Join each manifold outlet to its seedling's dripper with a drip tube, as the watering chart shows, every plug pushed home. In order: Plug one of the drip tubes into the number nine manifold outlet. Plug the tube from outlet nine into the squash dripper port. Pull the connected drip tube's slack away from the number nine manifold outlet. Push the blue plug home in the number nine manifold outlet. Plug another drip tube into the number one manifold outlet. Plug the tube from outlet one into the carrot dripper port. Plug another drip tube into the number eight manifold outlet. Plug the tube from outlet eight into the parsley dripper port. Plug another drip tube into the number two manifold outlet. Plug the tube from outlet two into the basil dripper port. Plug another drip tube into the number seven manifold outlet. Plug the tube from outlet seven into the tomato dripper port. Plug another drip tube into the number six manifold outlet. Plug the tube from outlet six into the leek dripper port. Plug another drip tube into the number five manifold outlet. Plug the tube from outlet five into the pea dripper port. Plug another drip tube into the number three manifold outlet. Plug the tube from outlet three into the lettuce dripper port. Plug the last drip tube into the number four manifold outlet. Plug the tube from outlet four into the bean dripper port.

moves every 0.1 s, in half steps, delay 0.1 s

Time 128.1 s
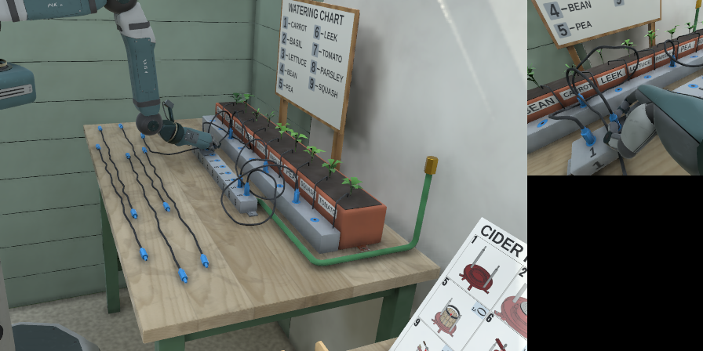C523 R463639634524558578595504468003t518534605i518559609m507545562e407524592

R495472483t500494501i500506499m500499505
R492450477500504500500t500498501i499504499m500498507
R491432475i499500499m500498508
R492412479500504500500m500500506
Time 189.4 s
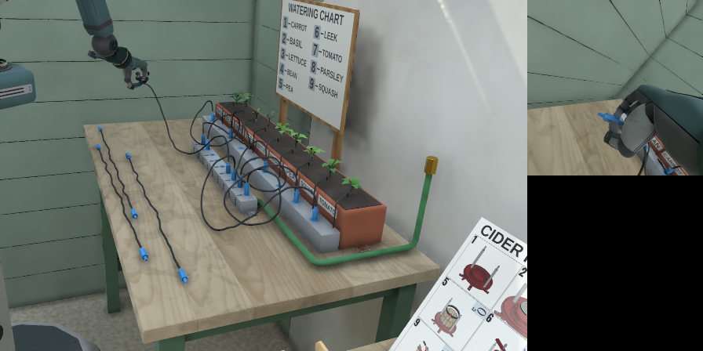C523 R401603676510596527553472580001t518536605i519559607m506545562e365482604

R600452448485488454500
R606466445483492454500
R609480442482494457500
R613490442480496459500
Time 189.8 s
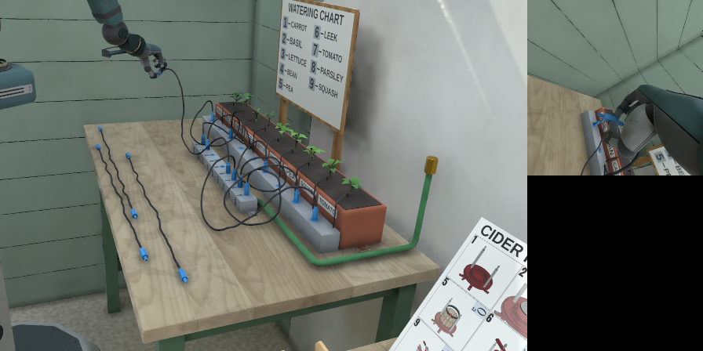C523 R423591665540590518534467588001t518536606i519559607m506545562e368476594

R615496441478498461500
R615502439479500463500
R615508439479502465500
R613516440478502468500
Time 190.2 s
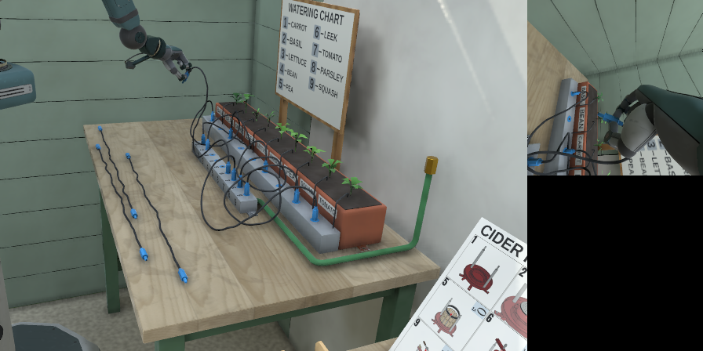C523 R447589653564576506523473594001t518536606i519559607m506545562e377479591

R613522440476502468500
R611532442474502468500
R609544442474502470500
R598566449477502474500
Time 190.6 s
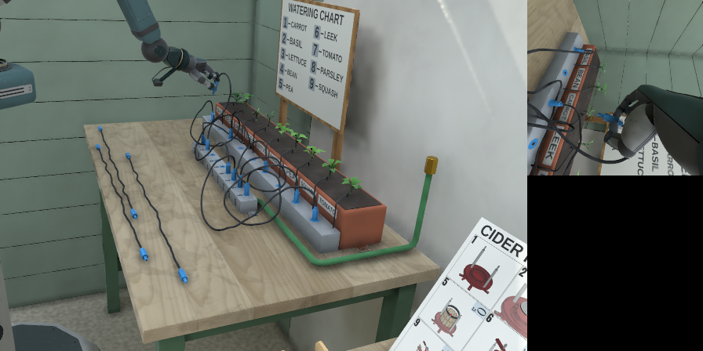C523 R475593639582557491519488597001t518536606i519559607m506545562e392491588

R582586458482502479500
R554602471490502488500
R526608485495502495500
R509598494
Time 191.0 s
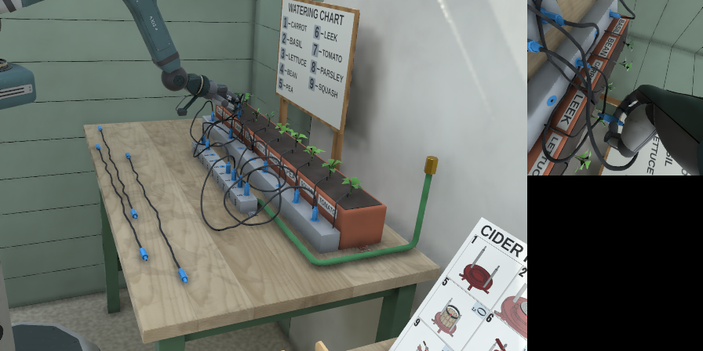C523 R490609631588545484519497598001t518536606i519559607m506545562e402506589

R504582497
R502560500t501509495i501491494
R502540500t501507497i501494497
R500522500t501505498i501495498
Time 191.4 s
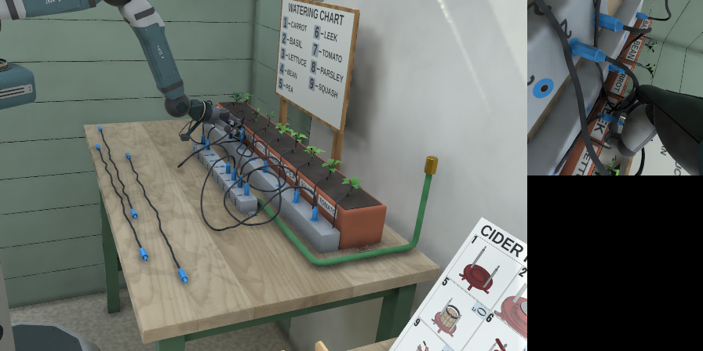C523 R492627629588544483520497598001t518536606i518559607m506545562e408523591

Rt500505498
R498504500500500500500
hold
hold
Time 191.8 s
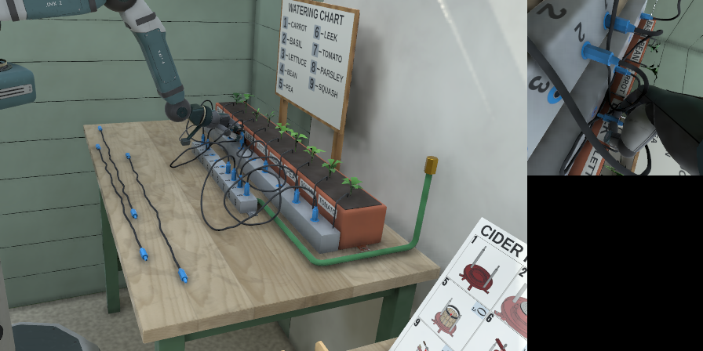C523 R492628629588544483520497598002t518536606i519559608m506545562e408523591

hold
hold
hold
hold
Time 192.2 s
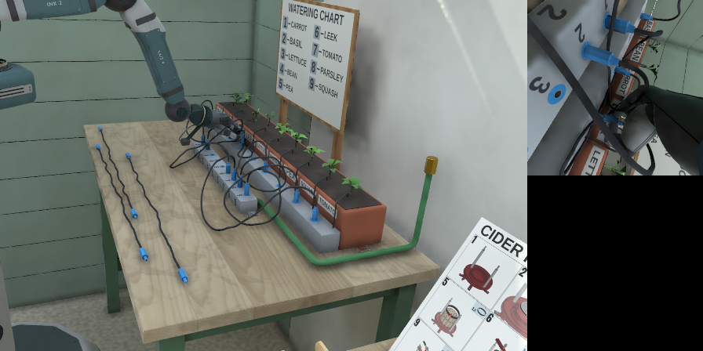C523 R492628629588544483520497598002t518536606i519559608m506545562e408523591

hold
hold
hold
hold
